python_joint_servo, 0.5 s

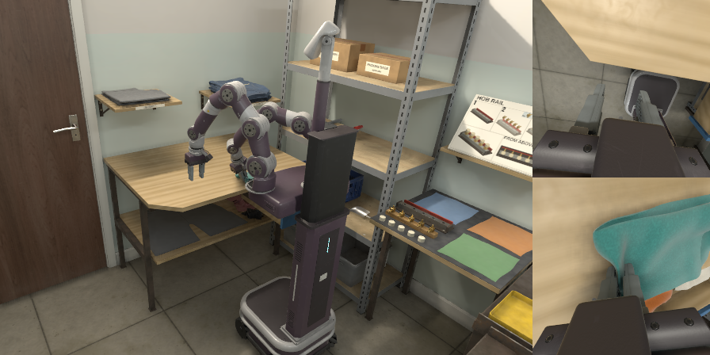R joints -35 49 18 78 -27 49 55, 448 -7 825, 5 -39 -92, 1 -92 39, 11. L joints 25 13 17 115 3 32 -27, 371 331 950, 6 0 -100, 0 -100 0, 45. Torso joints 677. Base. Camera -1088 1119 1744, 69 -58 -43, -62 -78 6
right.servo_j([-0.618, 0.853, 0.320, 1.364, -0.469, 0.859, 0.953])
right.gripper.move(0.011)
left.servo_j([0.442, 0.226, 0.297, 2.007, 0.045, 0.562, -0.476])
left.gripper.move(0.045)
torso.move(0.677)
base.move(0.000, 0.000, 0.000)

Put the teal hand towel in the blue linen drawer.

right.servo_j([-0.611, 0.824, 0.331, 1.392, -0.480, 0.840, 0.958])
right.gripper.move(0.005)
left.servo_j([0.441, 0.225, 0.296, 2.007, 0.045, 0.563, -0.475])
